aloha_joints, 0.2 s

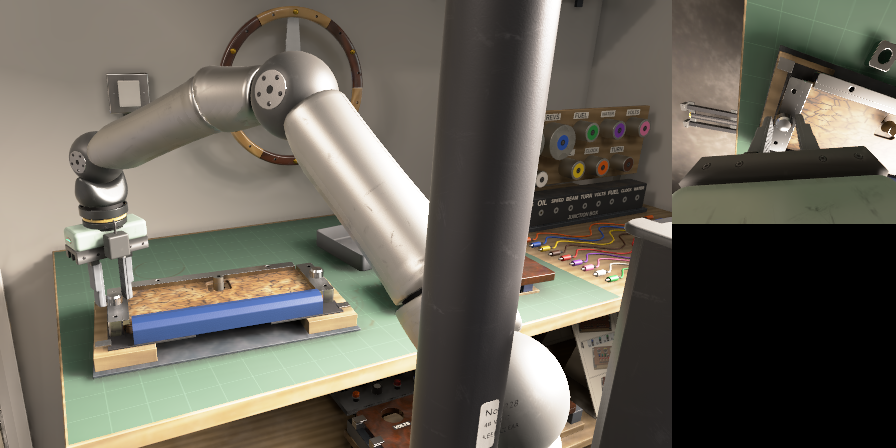R joints -16 45 20 72 -15 66 19, 602 288 925, 0 0 -100, 30 -95 0, 32. Torso joints 467. Base. Camera -284 346 1333, 84 -43 -32, -45 -89 2
[-0.273, 0.784, 0.349, 1.251, -0.269, 1.149, 0.335, 0.29, 0.467, 0.000, 0.000, 0.000]

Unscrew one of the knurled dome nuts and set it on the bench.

[-0.320, 0.774, 0.268, 1.249, -0.208, 1.143, 0.804, 0.29, 0.468, 0.000, 0.000, 0.000]
